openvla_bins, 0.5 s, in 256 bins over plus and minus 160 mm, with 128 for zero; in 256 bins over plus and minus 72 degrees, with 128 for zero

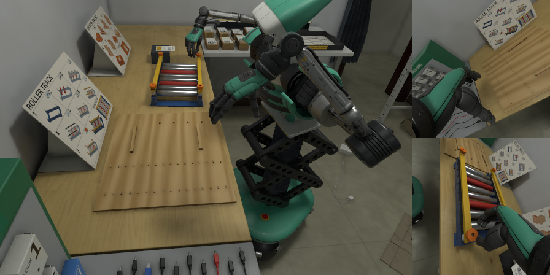R -63 -471 1568, -5 78 63, -52 52 -68, 25, tips 10 30 123, 24 70 125, 6 70 125, -10 40 66, -22 39 59. L 77 -61 742, -4 79 62, 99 -3 10, 96, tips 15 12 123, 21 -106 124, 4 -106 125, -13 -107 122, -28 -104 102. Base. Camera 710, 4 -78 -62

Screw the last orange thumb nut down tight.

140 125 131 128 128 128 87 129 126 128 128 128 128 128 128 128 128 128 128 128 128 128 128 128 128 128 128 128 255 128 128 128 128 128 128 128 128 128 128 128 128 128 128 128 128 128 128
